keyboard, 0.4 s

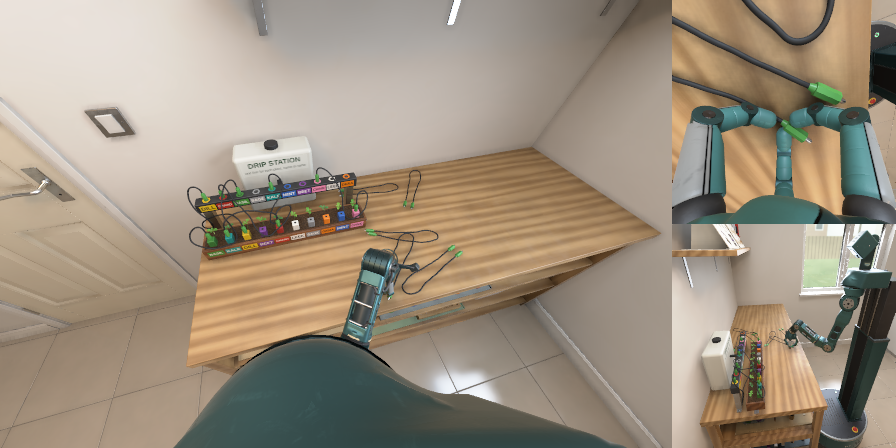R 142 709 331, 1 100 1, -57 1 -82, 17, tips 0 -19 134, 14 8 137, -13 7 137. Base. Camera 709, 0 77 64, 100 0 0

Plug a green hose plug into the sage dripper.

> x17 thumb 0 13 -8 index -16 -9 -13 middle 14 -8 -13
